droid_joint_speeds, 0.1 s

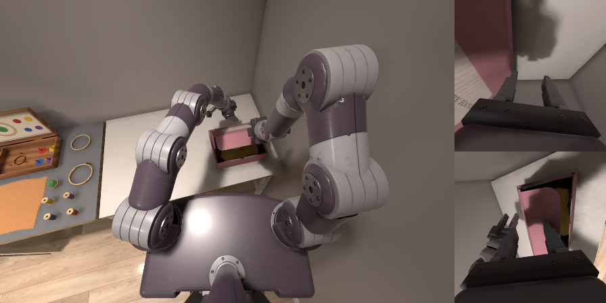R joints -10 12 31 124 -5 -22 -88, 442 -112 1019, 55 14 -82, -80 -19 -57, 52. L joints -15 65 21 47 39 31 -96, 628 -38 899, 26 -40 -88, 96 21 19, 50. Torso joints 791. Base. Head 0 62. Camera 8 0 1647, 47 0 -88, 0 -100 0

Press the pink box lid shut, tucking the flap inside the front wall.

[0.00, 0.00, 0.00, 0.00, 0.00, 0.00, 0.00, 0.44, -0.07, 0.67, -0.38, -0.49, -0.22, 0.13, 0.32, 0.46, 0.000, 0.000, 0.000, 0.00, 0.00, 0.00]
